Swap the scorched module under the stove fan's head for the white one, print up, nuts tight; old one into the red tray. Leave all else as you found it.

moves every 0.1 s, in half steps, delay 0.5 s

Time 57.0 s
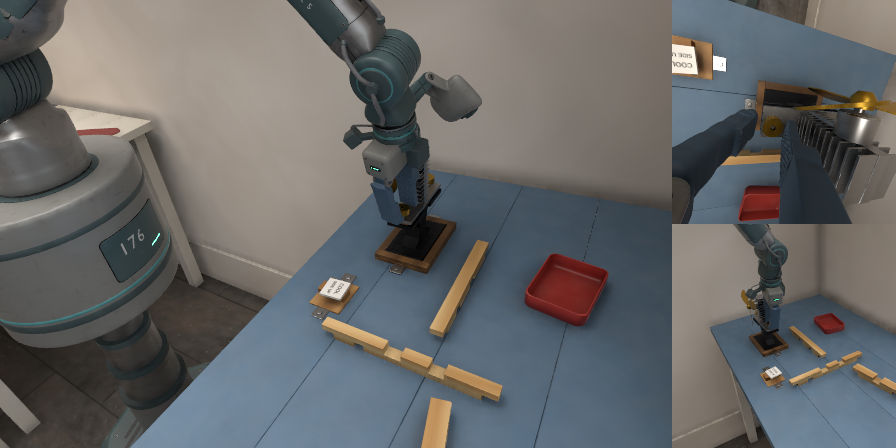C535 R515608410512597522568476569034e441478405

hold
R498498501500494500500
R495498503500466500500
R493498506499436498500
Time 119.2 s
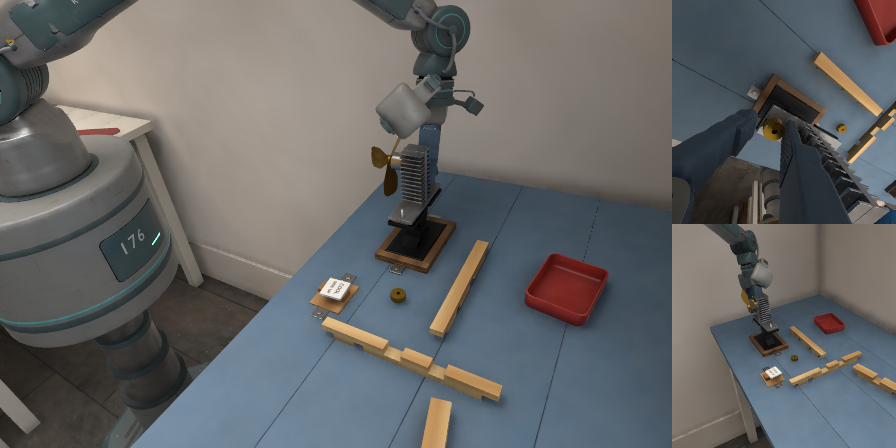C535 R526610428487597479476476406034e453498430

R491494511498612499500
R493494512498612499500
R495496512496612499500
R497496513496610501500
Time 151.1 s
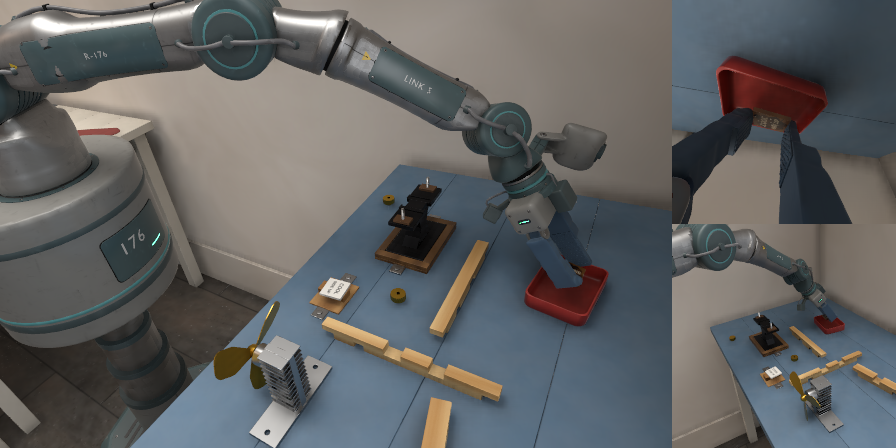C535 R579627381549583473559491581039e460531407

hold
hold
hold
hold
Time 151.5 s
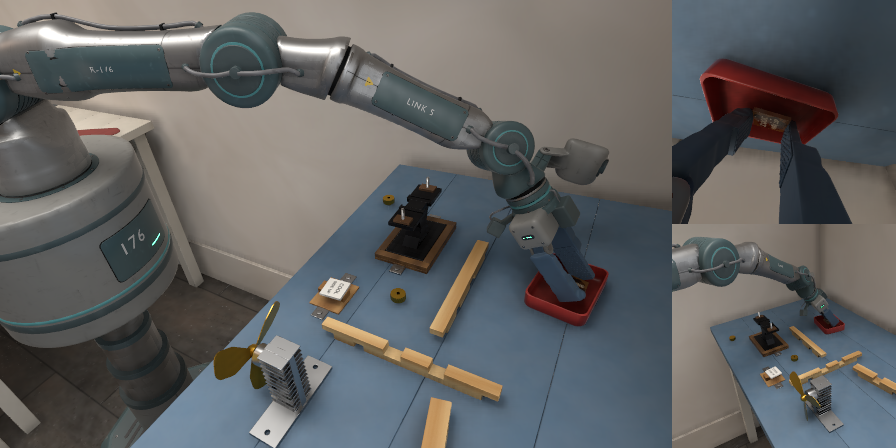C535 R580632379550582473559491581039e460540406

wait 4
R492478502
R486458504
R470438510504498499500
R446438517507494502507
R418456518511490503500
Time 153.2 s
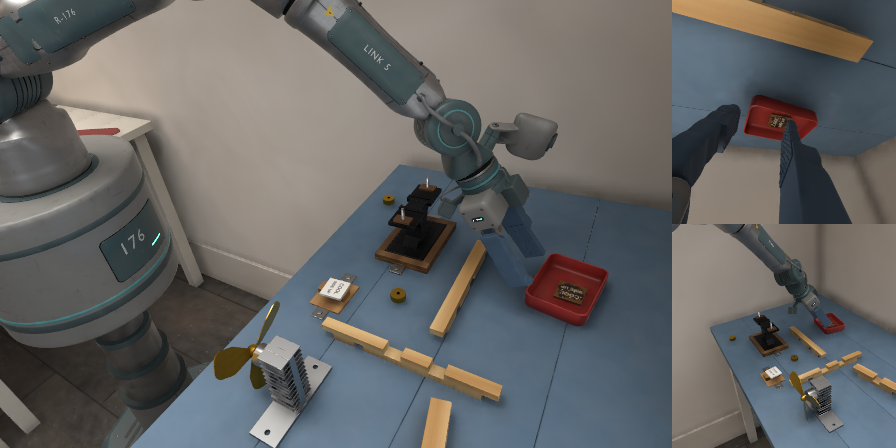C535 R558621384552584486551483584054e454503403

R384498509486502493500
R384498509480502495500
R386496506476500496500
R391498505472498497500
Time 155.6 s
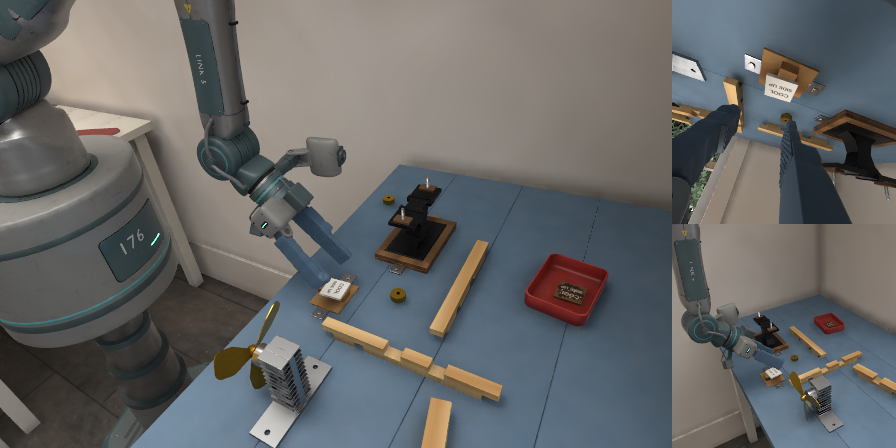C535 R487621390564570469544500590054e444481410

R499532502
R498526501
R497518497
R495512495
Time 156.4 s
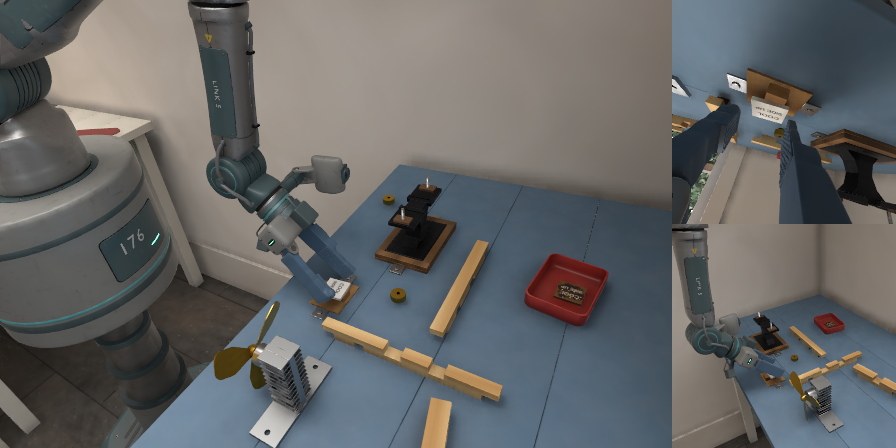C535 R488631391564570468544500590054e450491410

hold
hold
hold
hold
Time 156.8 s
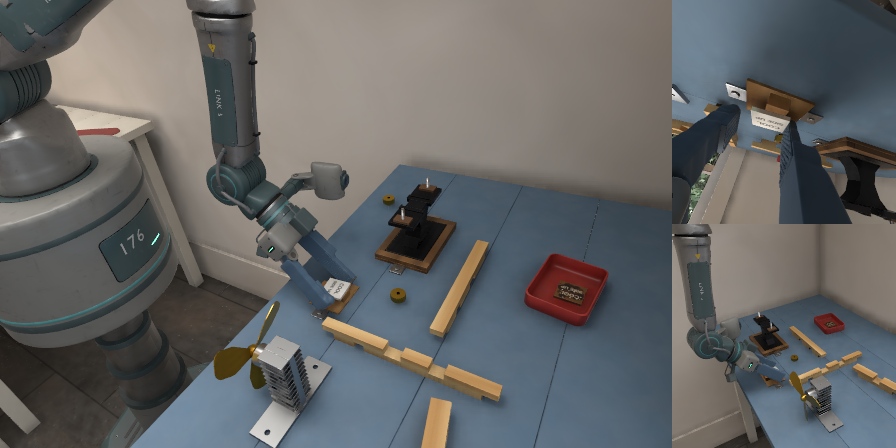C535 R487633390564570469544500590054e451493409

hold
R499498498500500500494
hold
hold
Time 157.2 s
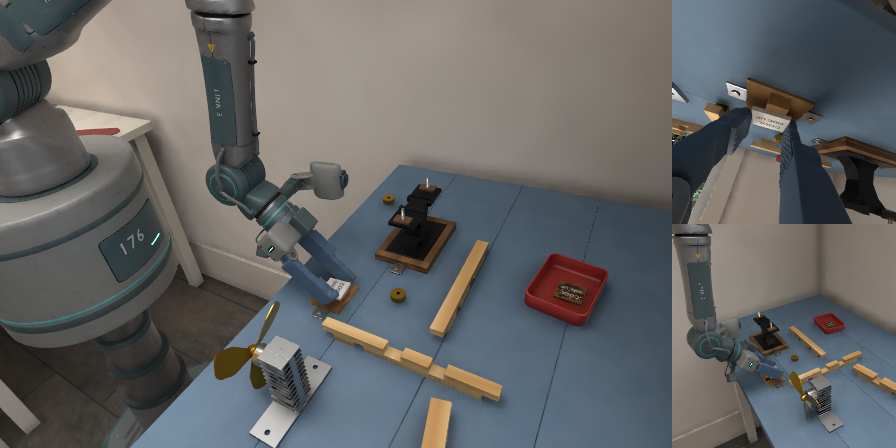C535 R487633390564570469544500590039e451493409

hold
R498482501
R501464502502498499500
R512442515509488495500
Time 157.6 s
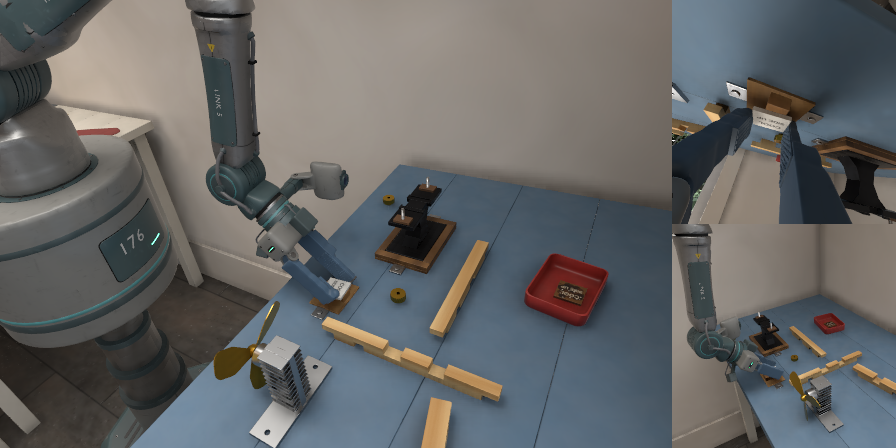C535 R487633390564570469544500590039e451493409

R529430530518474489500
R546422546523456485500
R554420556527444484500
R558418561524436483500
R555420564516430483500
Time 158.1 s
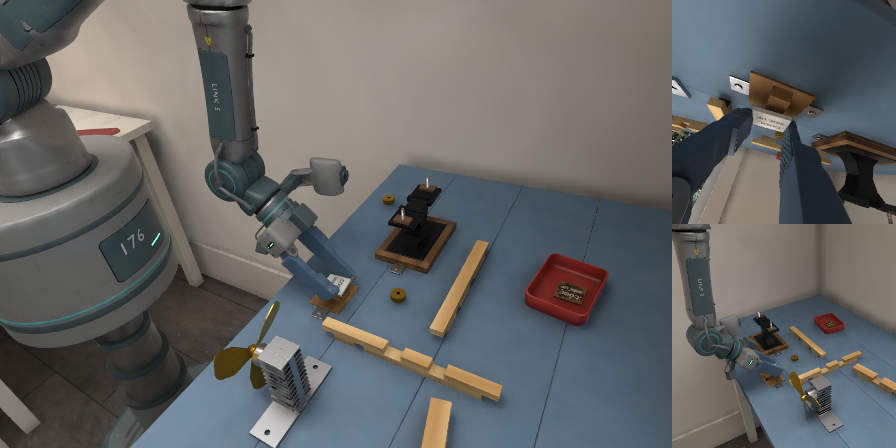C535 R487629390564571470543500590039e449489409

R553426564507424486500
R550436563497420488500
R547450560487418489500
R542472557477418492500
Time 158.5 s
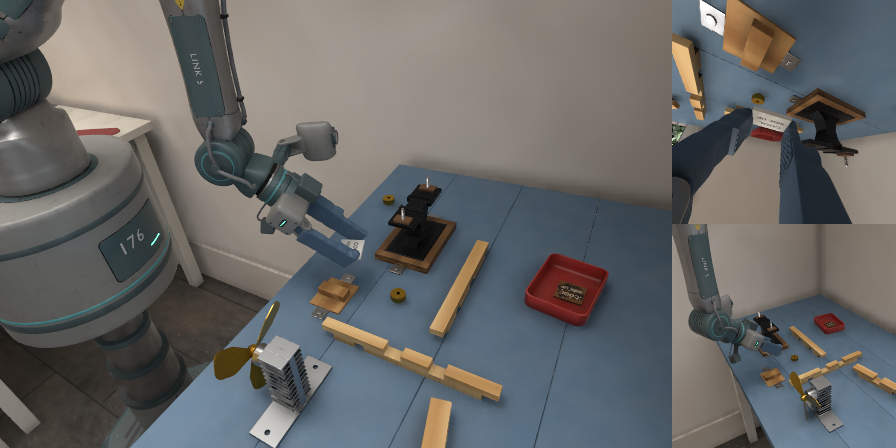C535 R496614399575567499516483597039e440477401

R539506552470420496500
R534536543466430499500
R521548525477456498500
R508542512487480499500
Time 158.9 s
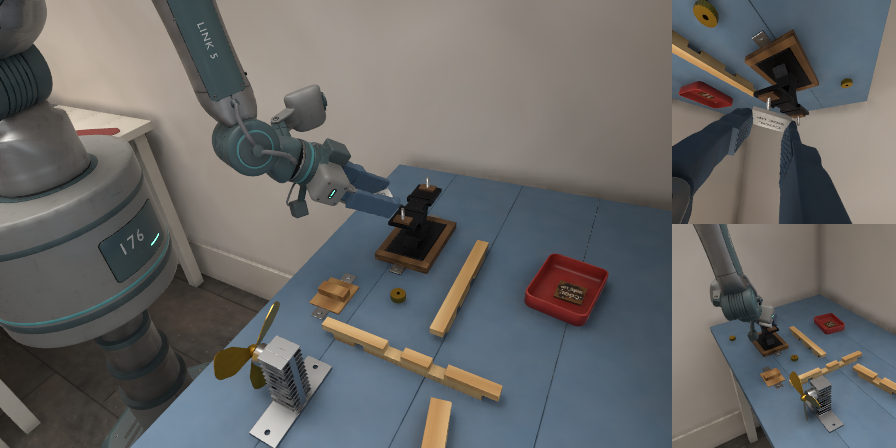C535 R508599412570559541463480591039e433472394

R497522503
hold
hold
R498498501
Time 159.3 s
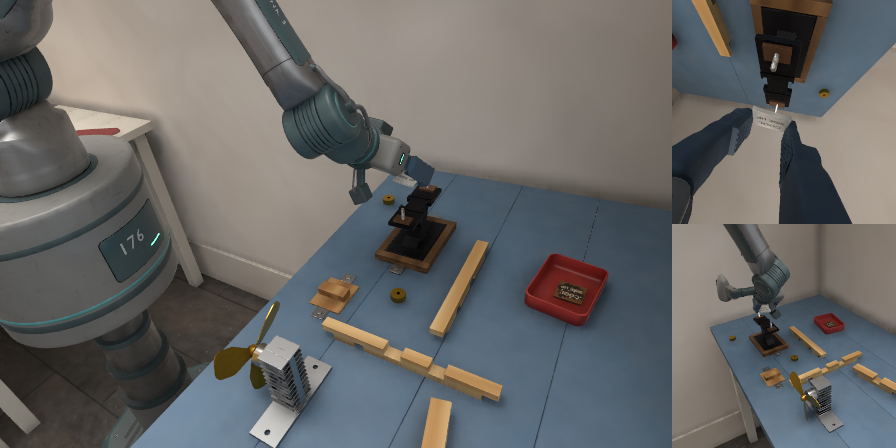C535 R517600422542567561419497559039e438477396

hold
hold
hold
R496510501498500509500
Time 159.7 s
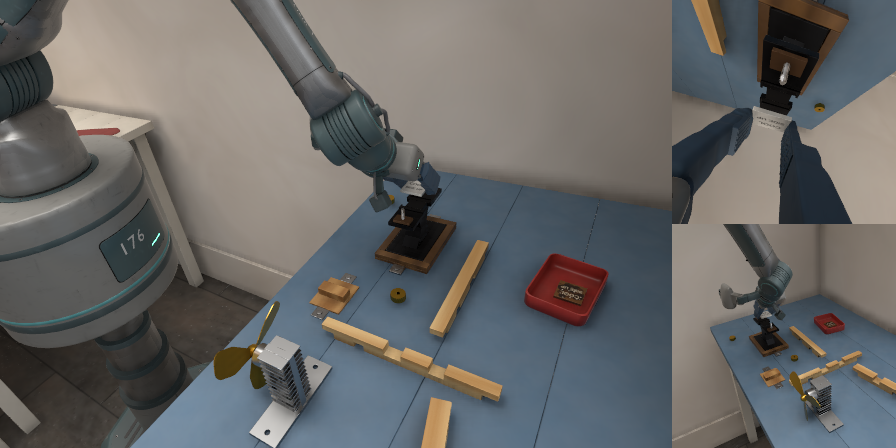C535 R518606424536571561414500551039e442481396

R497524503496500518500
R499528502495500514500
R498522501498500507500
R496516501
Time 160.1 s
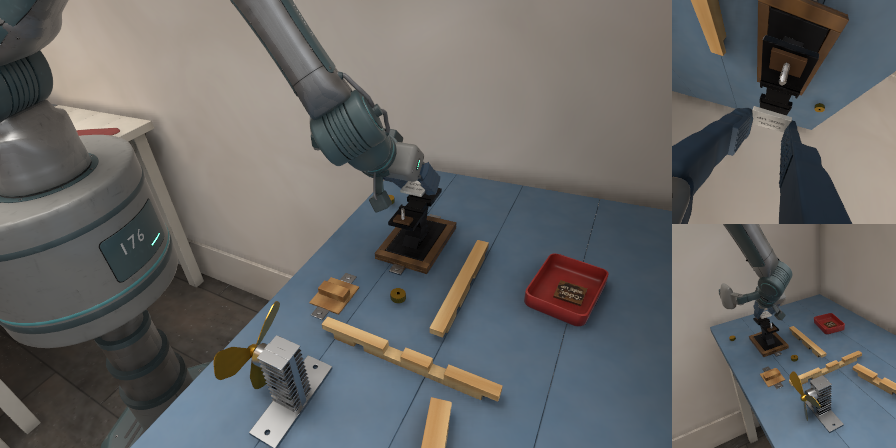C535 R518606424536571561414500551039e442482397

R496512501
hold
R499500502
R501498504
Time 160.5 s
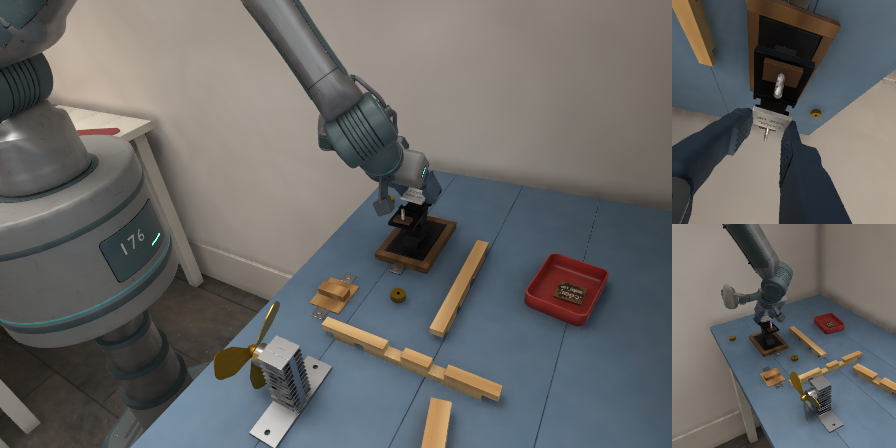C535 R518611424530575559415494552039e444484397

hold
hold
R498496501500500500512
hold
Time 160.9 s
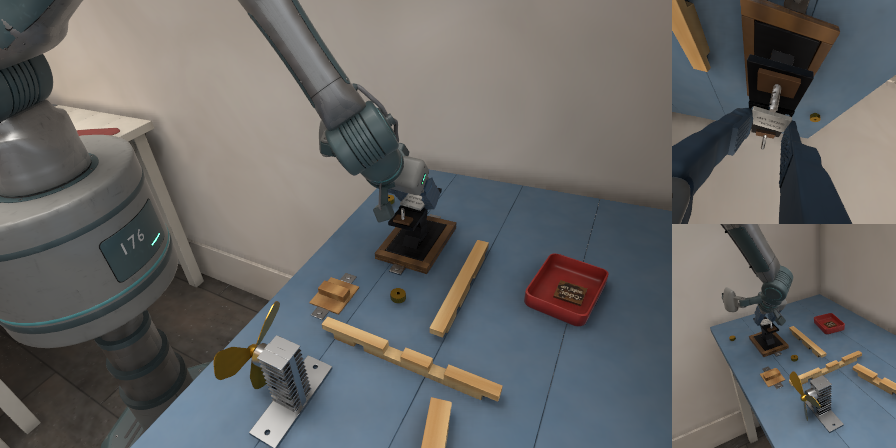C535 R518613424530575559415493552039e445487397

hold
R498498501
hold
hold
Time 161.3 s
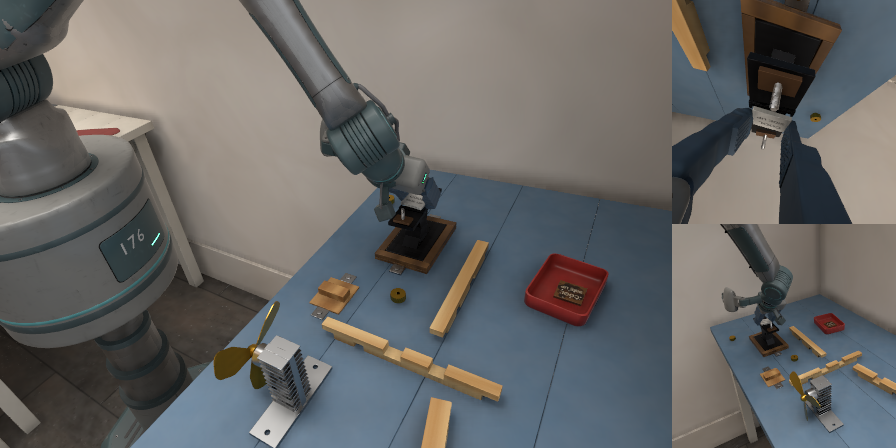C535 R518613425530575559415493552039e445487397

R500498500
R501498498
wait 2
R496482499
R494468500
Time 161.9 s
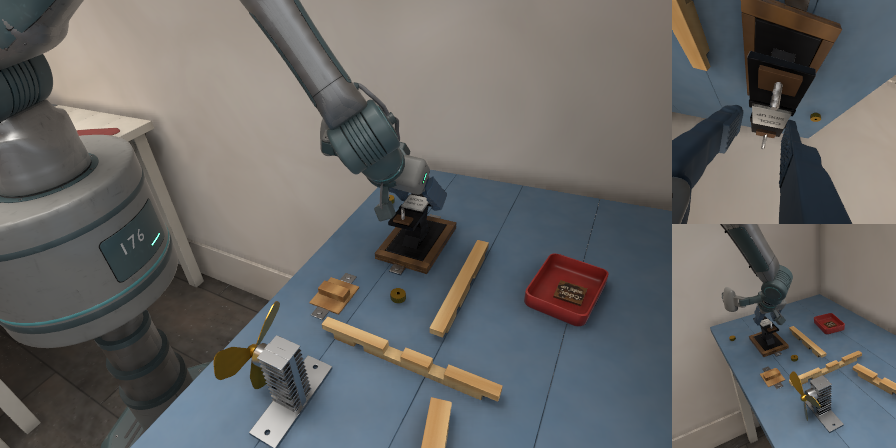C535 R518613425529575559415493552051e445487398

R494458502
R496458501
R496472501
hold
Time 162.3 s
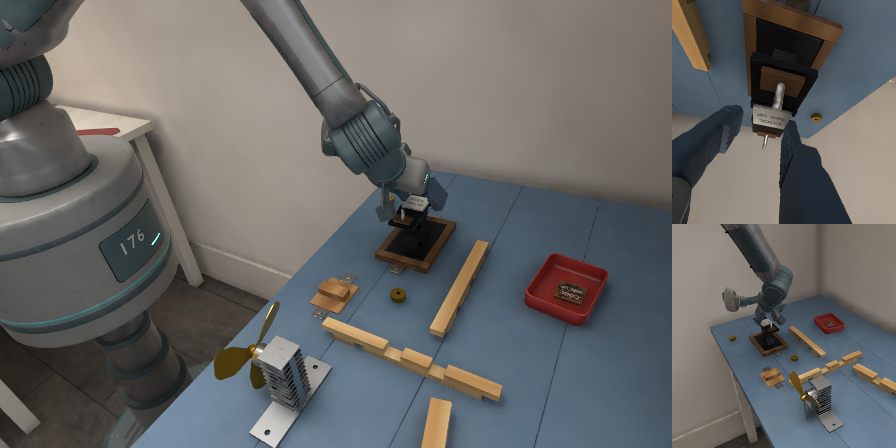C535 R519613425529575559415493551051e446487397

hold
hold
hold
R495480495502504499500
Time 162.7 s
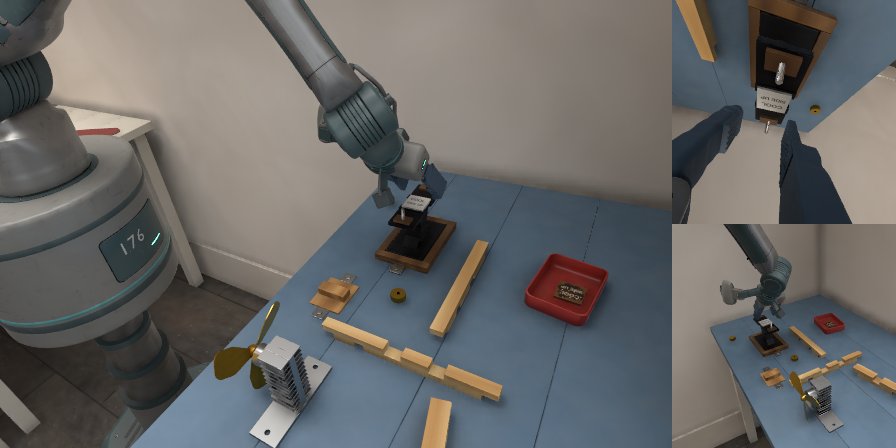C535 R518606424530575559415493552051e442482398

R490464484502510499509
R475468453504530499500
R460488422506550500500
R450498400504560501500
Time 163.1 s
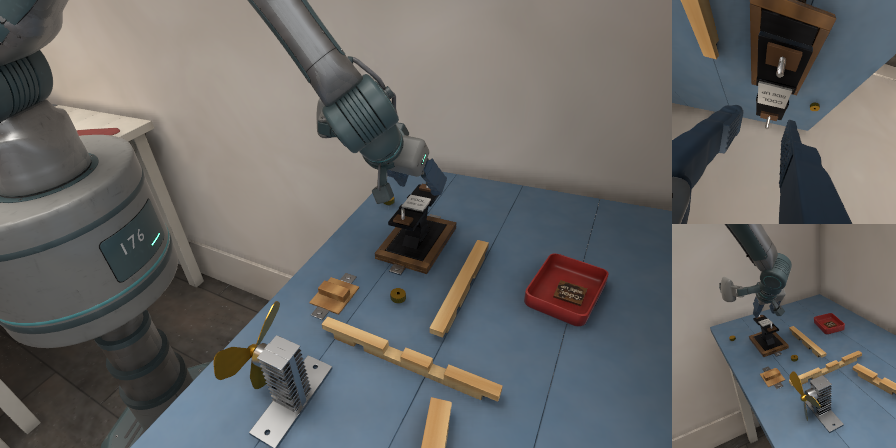C535 R518605424530575559415493552051e442481398

R446502394501562502500
R445504395495562505500
R445504395492560508500
R443504395490558509500
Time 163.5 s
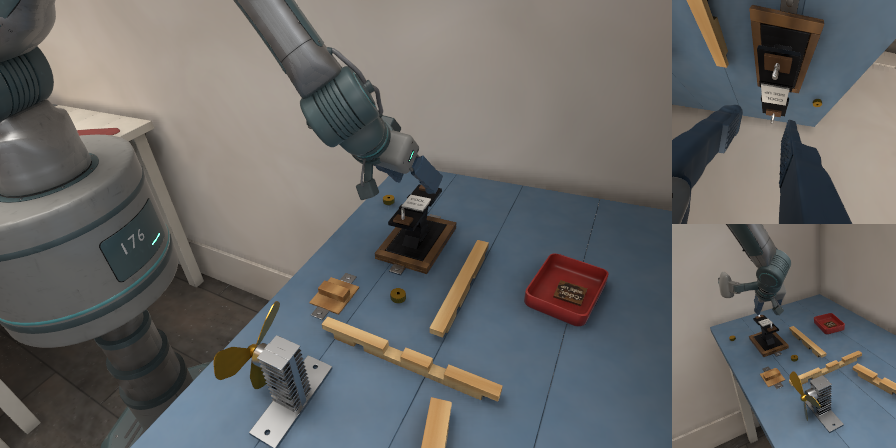C535 R514600418539574556424492564058e438476397

R440506394489556511500
R440506392489556513500
R440504392490554515500
R438504394492554515500
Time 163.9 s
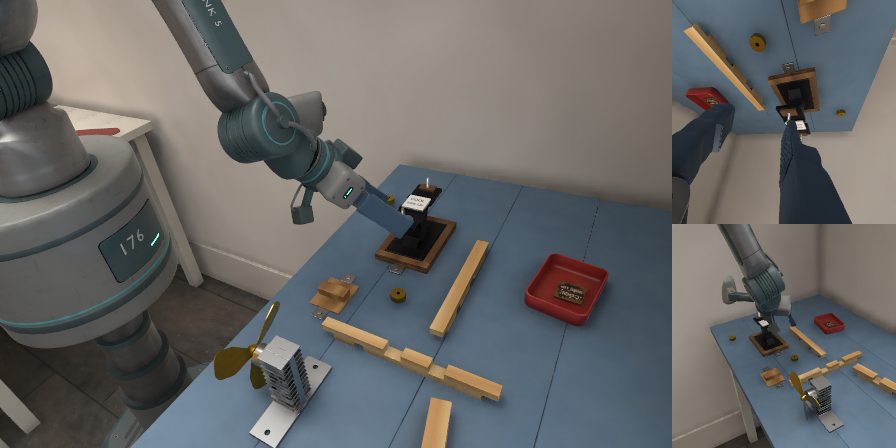C535 R503601395557575533460491591060e428468389

R439504396493554514500
R442502400497552513500
R446500409501548512500
R458500430503536510500
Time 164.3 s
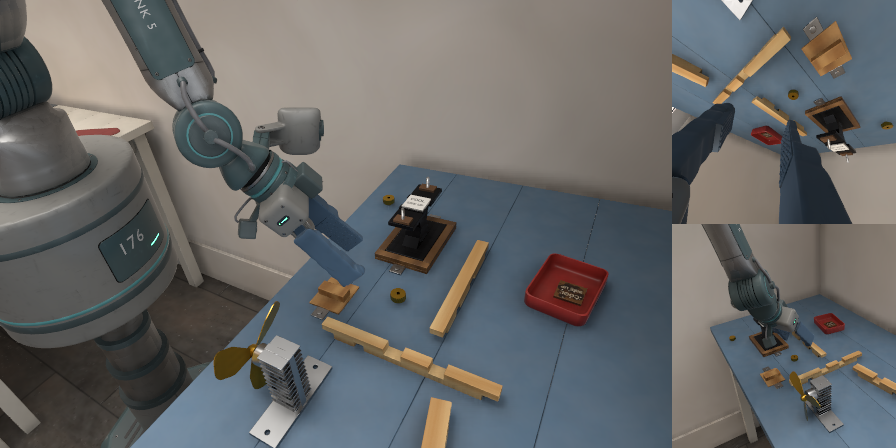C535 R490602373559581504500495600060e421463386

R472500452502526506500
R487498475499514502500
R496496493
R500496500498500501500
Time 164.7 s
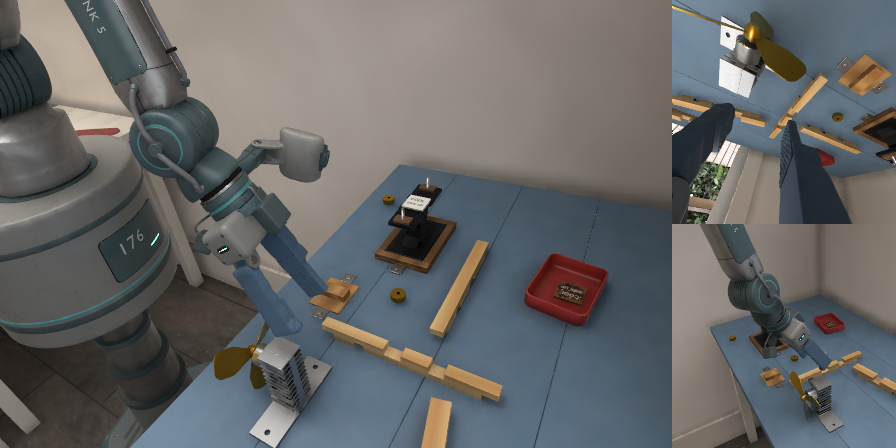C535 R478604351547586482538499593060e416460382

R501496502
hold
hold
hold
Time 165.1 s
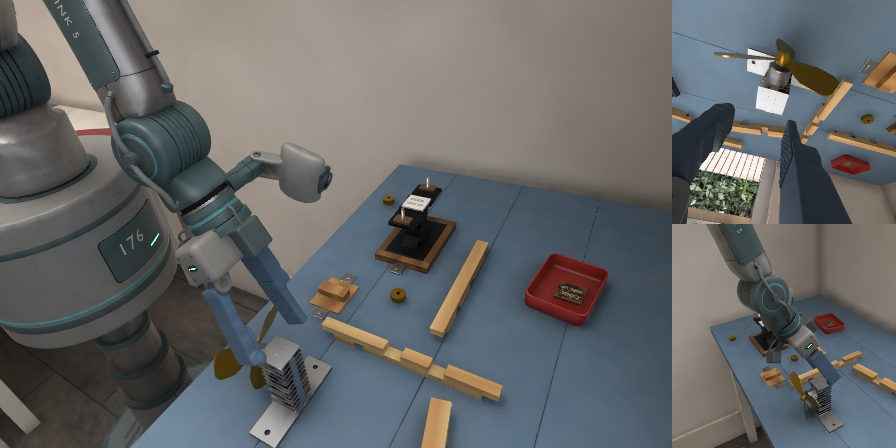C535 R472604343541588476552499585060e414460379

hold
hold
hold
R499496502
hold
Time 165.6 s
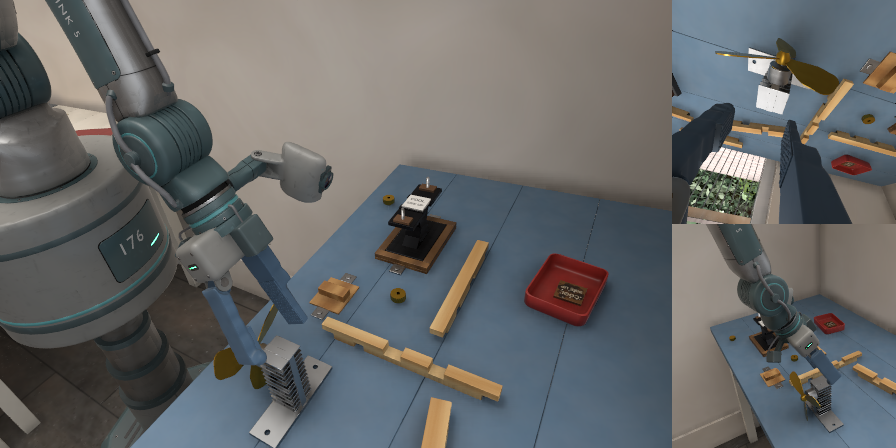C535 R473604343541588476552499585060e414460380

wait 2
R498520501
R498540499
R498550499500498500500
R495548497
R493542498
R495532497
R496516499
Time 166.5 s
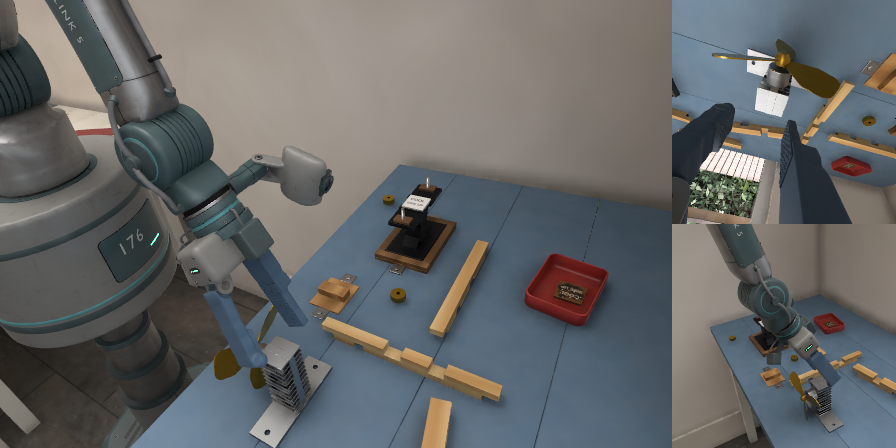C535 R472607343541588476552499585060e415461379

R498504501
hold
R499498502498500501463
hold
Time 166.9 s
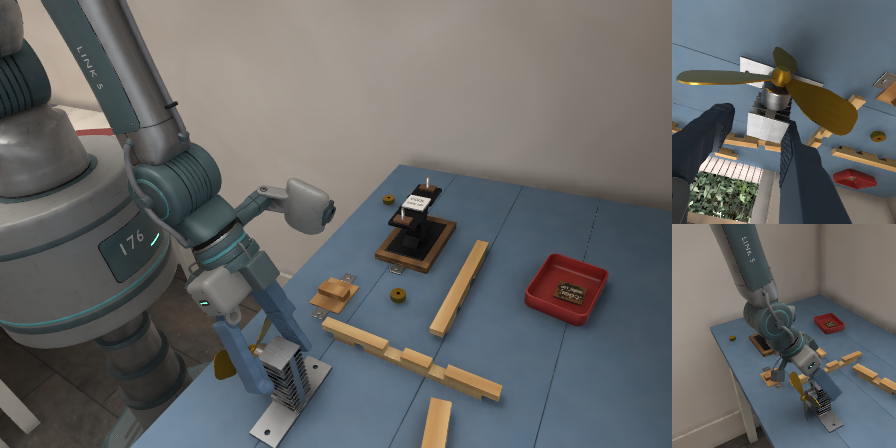C535 R472617342541588477551499586060e421469374

R499498502500500500500
hold
hold
hold
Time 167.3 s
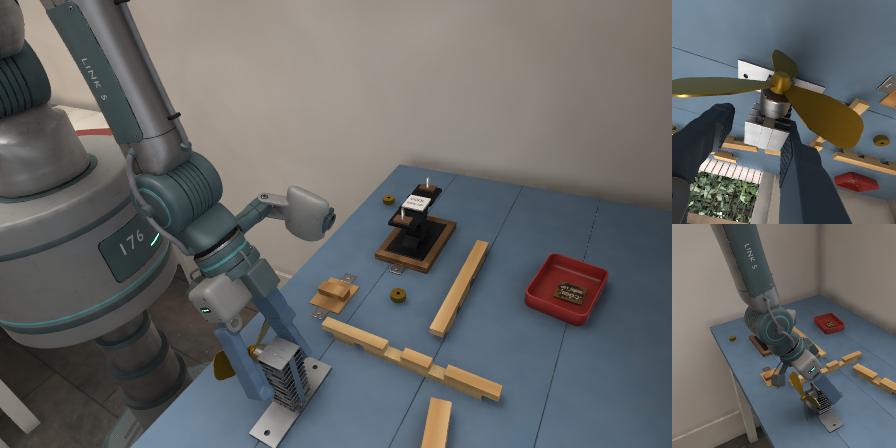C535 R472619341541588476551499586060e422471372

R498480501
R501460502
R508436512502498499500
R514424529
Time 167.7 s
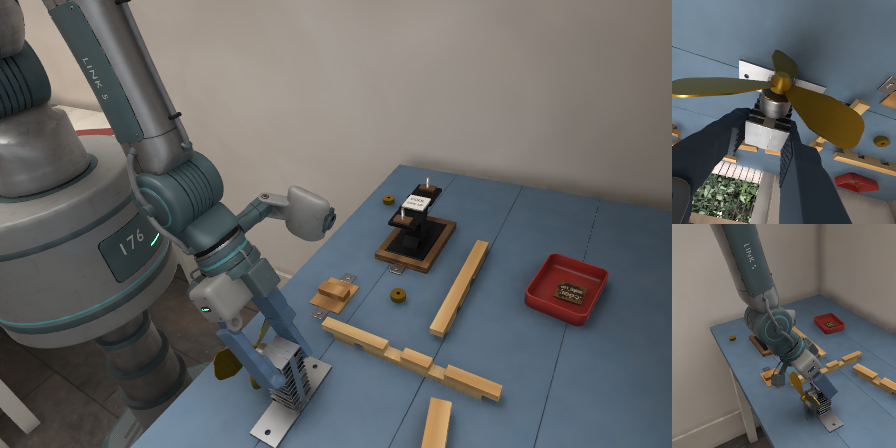C535 R472619342541588476551500586039e422471373

R533426553504496501500
R550436576506496500500
R559442588506496498500
R560444591506494498500
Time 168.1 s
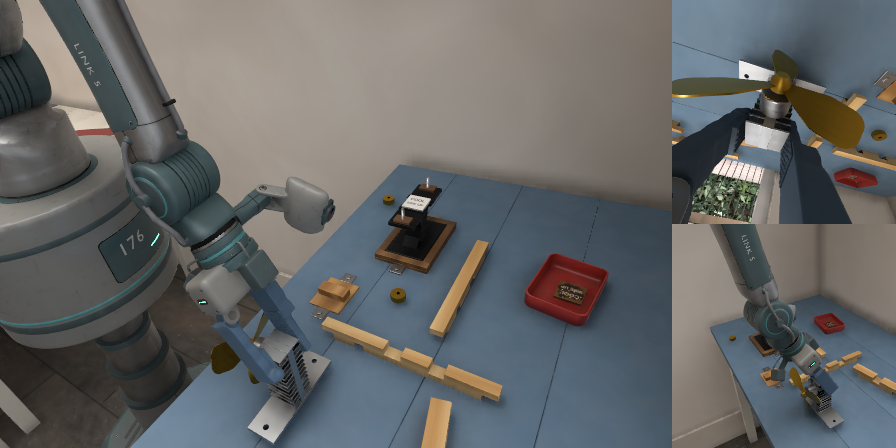C535 R472614342541588477551499586039e420468374

R558446592504494499500
R561450593504494501500
R561458595
R562464597
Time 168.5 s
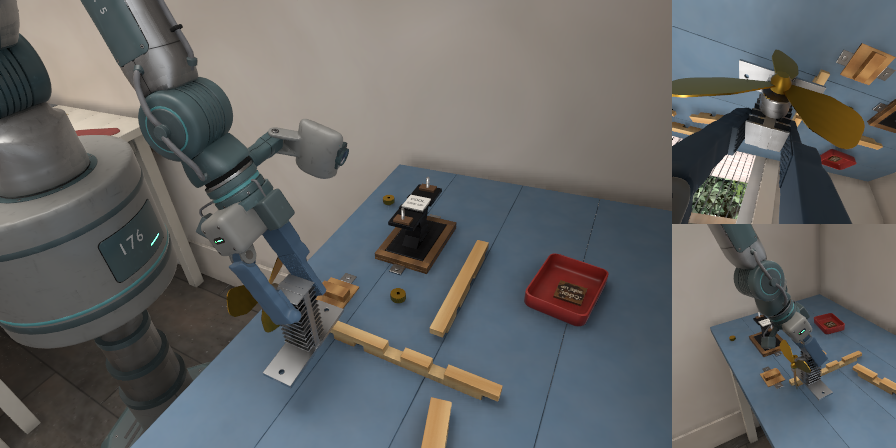C535 R480600353541589480549496587039e415459385

R562468599500498500500
R562474599499498502500
R562482597499500502500
R564488597498502501500
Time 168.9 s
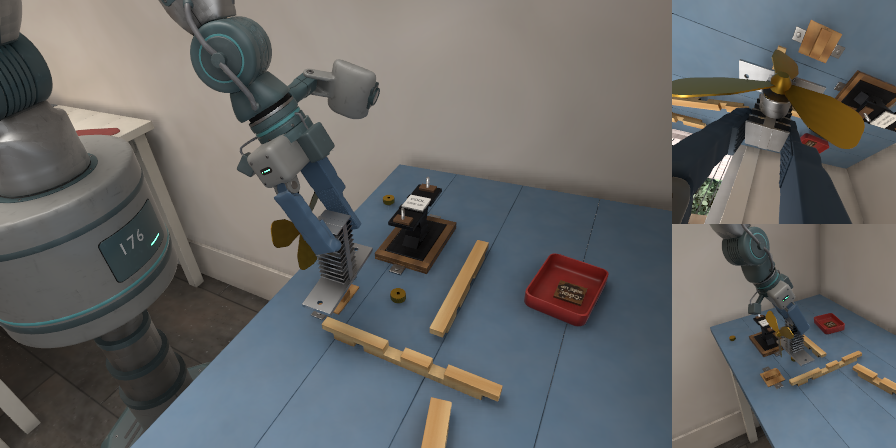C535 R493589372541590485547494588039e414454398

R564494597496504499500
R561496593495506497500
R556498584495506495500
R546502570495504495500
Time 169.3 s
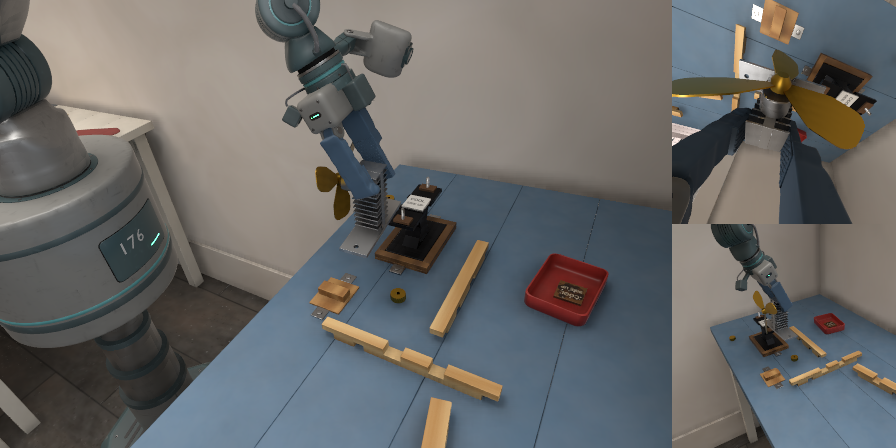C535 R507583392539590484546496589039e417454409

R529514546497504497500
R514524521
R503516505
hold
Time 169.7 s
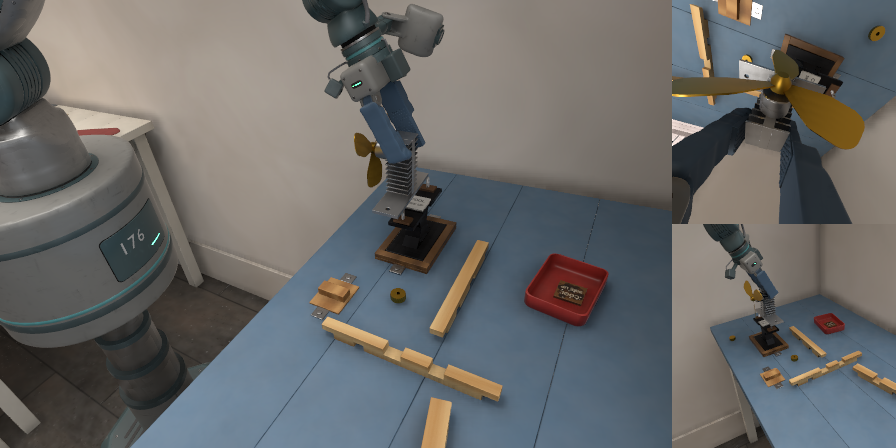C535 R520582412539590479550499587039e425459420

hold
hold
hold
hold
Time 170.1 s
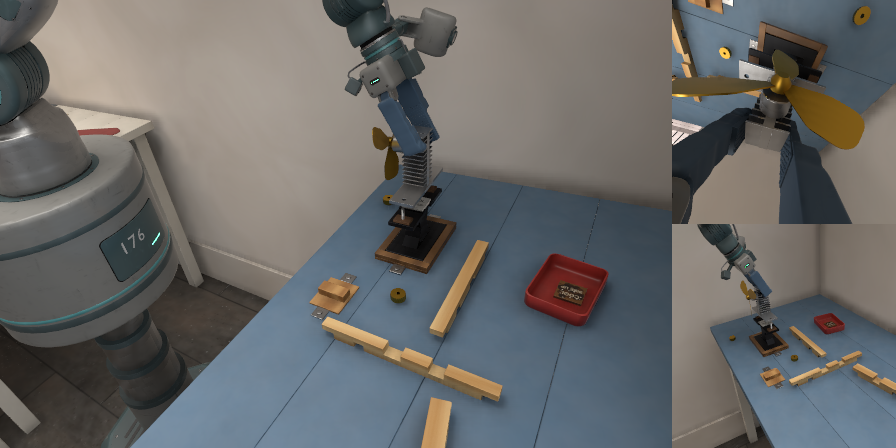C535 R527587421540588476552500586039e430465427

hold
R495496497
R495496495
R495496495
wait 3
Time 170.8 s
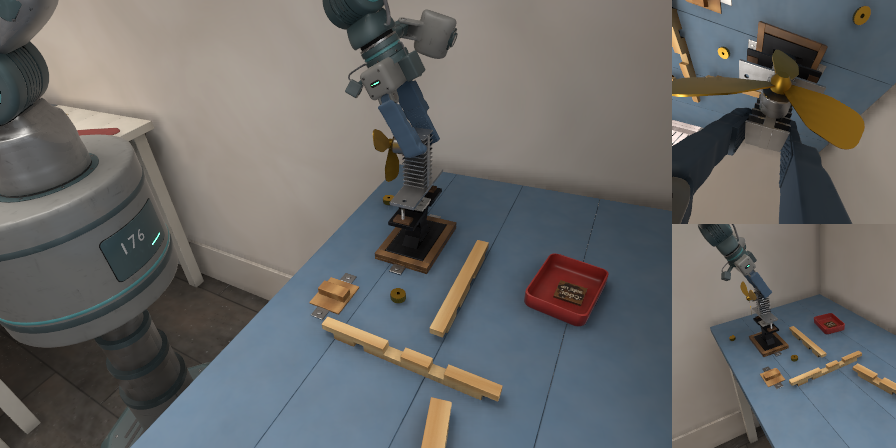C535 R527587421540588476552499586039e431465427

R493502498
R493510496
R493512496
R496510499
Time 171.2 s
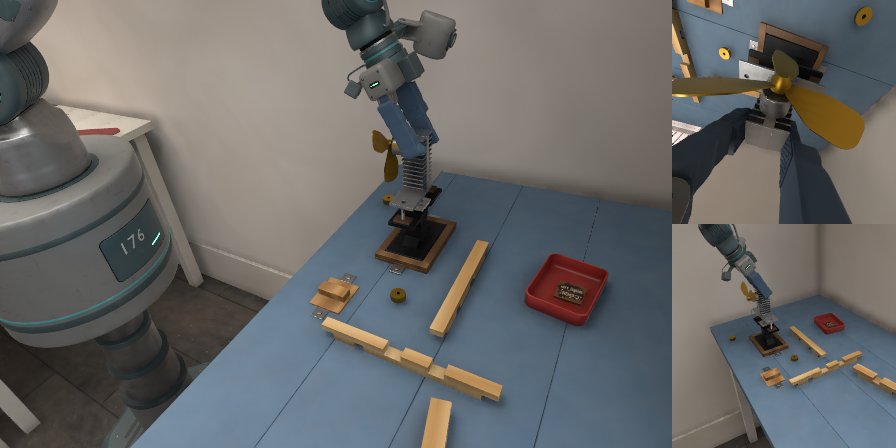C535 R526587421540588476552499586039e431465426

hold
hold
hold
R498500499
R496496499
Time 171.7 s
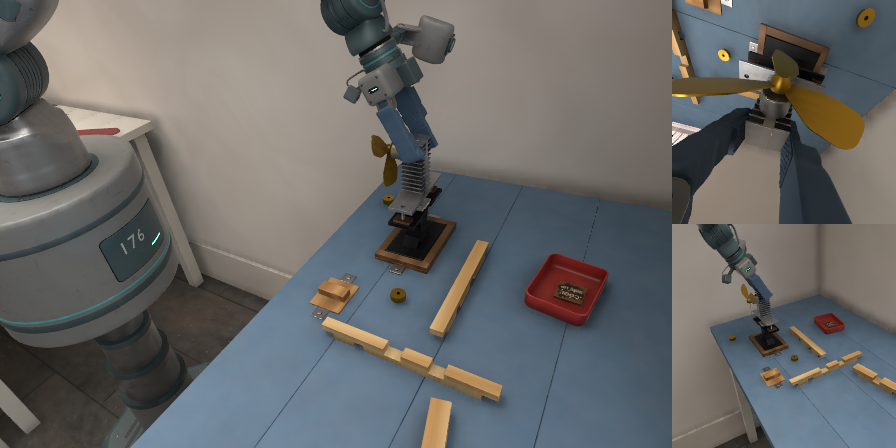C535 R526589420540588476552500586039e432466426

R495494497
hold
R495496497
R497500497
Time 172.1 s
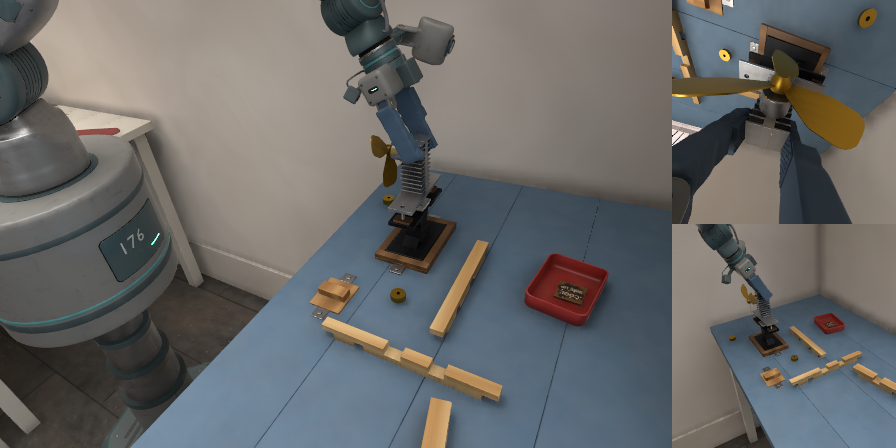C535 R526589420540588475552500586039e432466427

R498502499
R498506499
hold
hold
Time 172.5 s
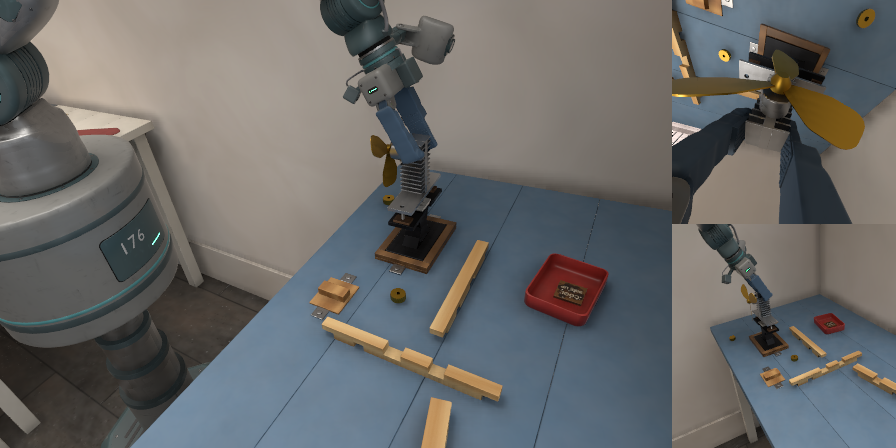C535 R526589420540588476552499586039e431466426

R498500499
R498496499
R498494501
R499494502
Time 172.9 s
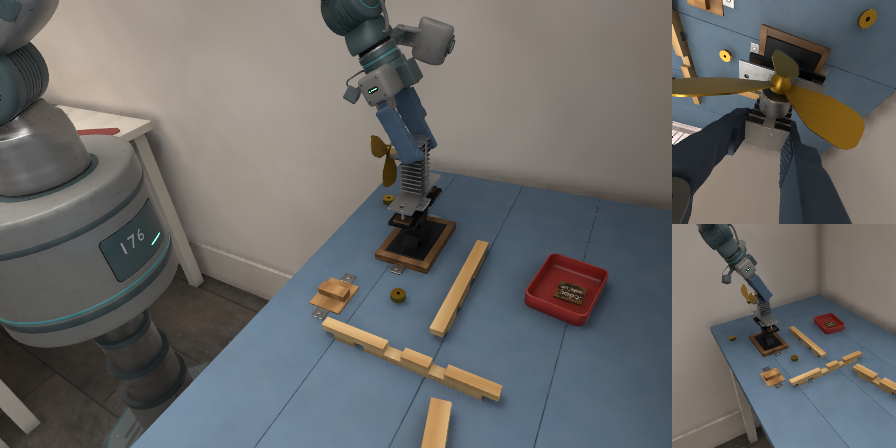C535 R526589420540588475552500586039e432466427

R499496502
R498500501
R498502499
R497502497
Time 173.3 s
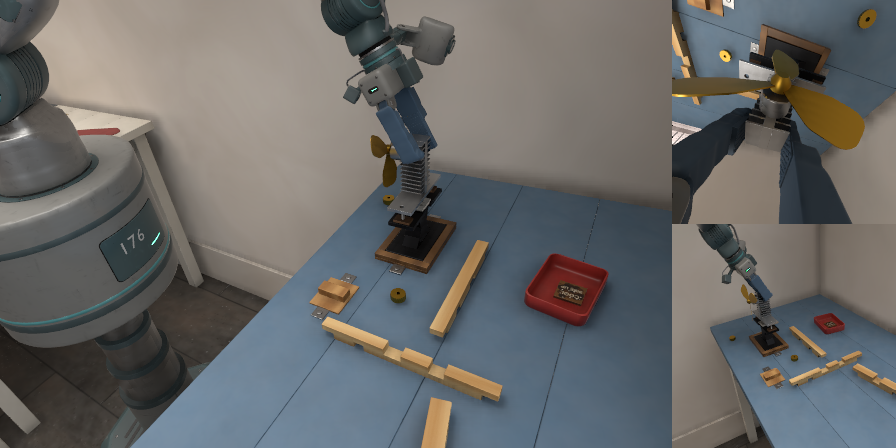C535 R526589420540588476552500586039e432466427

hold
hold
R496496499
hold
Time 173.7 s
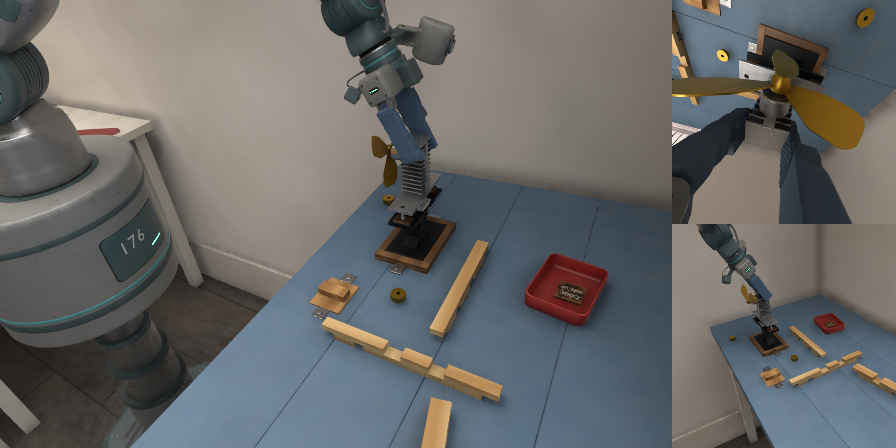C535 R526589421540588476552499586039e432466427

R496498499
R498508499
R498518499
R498520499
R496512499498500501500
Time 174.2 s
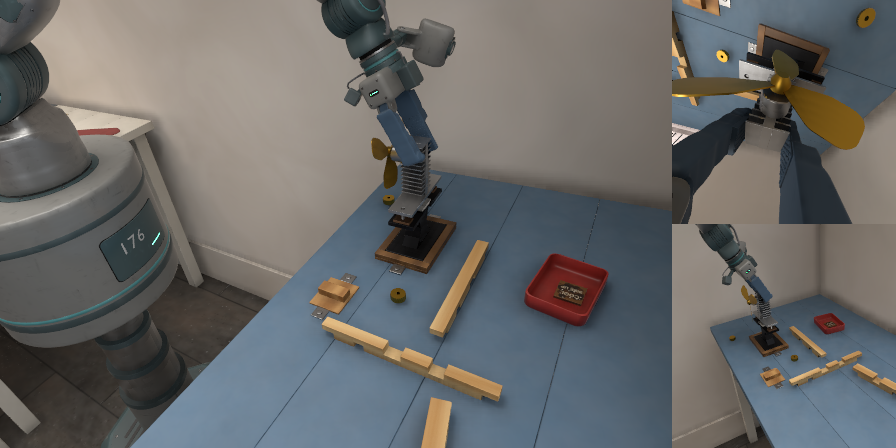C535 R526590420540588476552499586039e432466427

R496504499
hold
hold
R497502497502500499517
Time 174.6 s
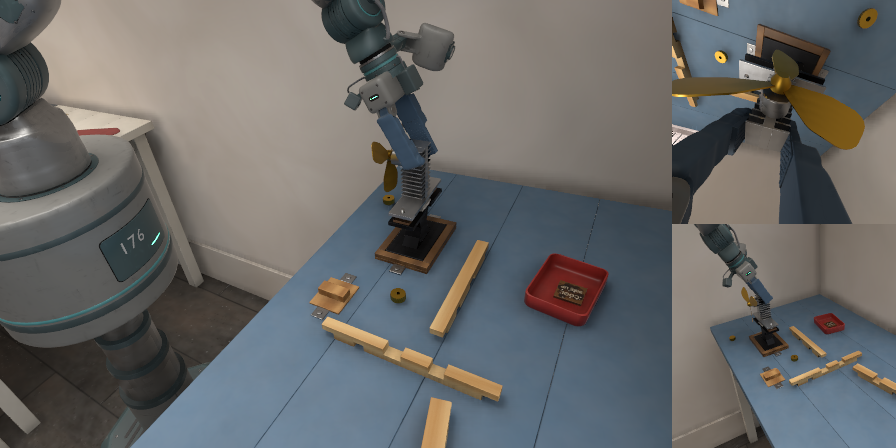C535 R526592420540588476552499586039e433468427

hold
hold
hold
hold
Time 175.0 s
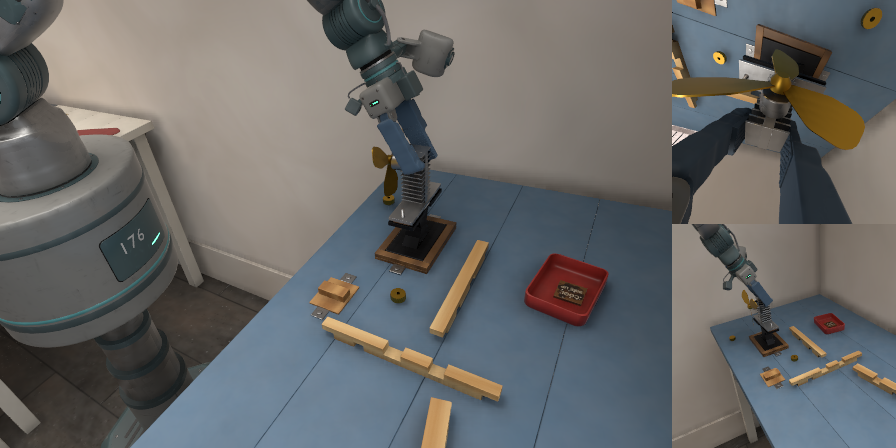C535 R526594421540588475552500586039e434469427

R495498497
hold
hold
R498480501
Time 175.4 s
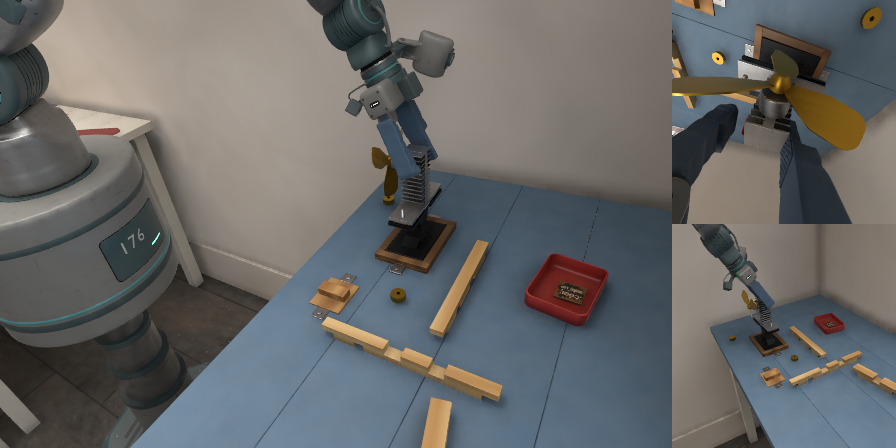C535 R526595421541588476552500586057e434469427

R501462504500498500482
R508442512497490503500
R516438522489478507500
R537466544481456513500
R552498561474434519500
R542524563469424525500
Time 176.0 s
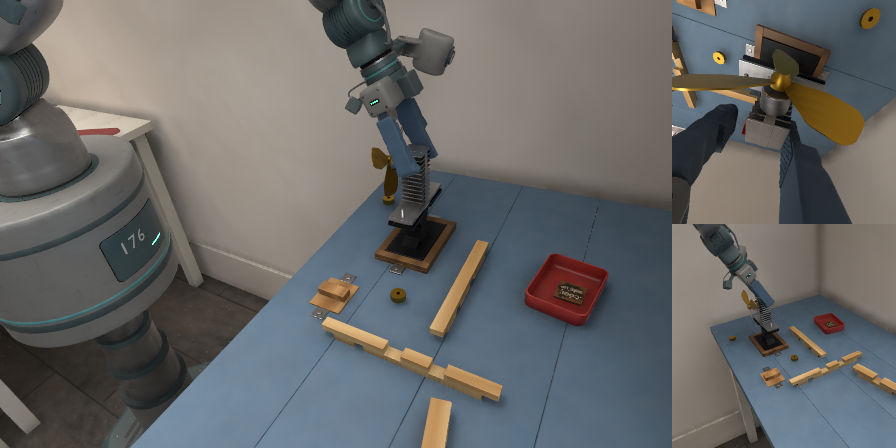C535 R526592421540588476552500586057e434468427

R523532554470422527500
R500540546473424530500
R487546535474424534500
R473550530477424537497
